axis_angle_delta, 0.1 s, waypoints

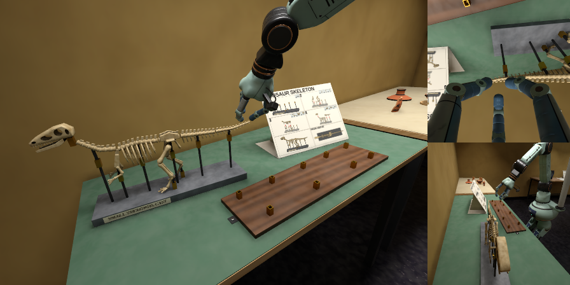R 548 213 243, 53 -3 -85, 57 75 33, 26, tips 0 -21 147, 18 10 147, -19 10 147. Base. Camera 70 576 408, 82 -41 -39, -48 -87 -9

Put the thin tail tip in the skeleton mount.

position: -3.7 -1.0 2.2; rotation: 0.65 0.74 -0.19 0.7; index: 0.0 0.0 0.0; middle: 0.0 0.0 0.0
base: 0.0 0.0 0.0
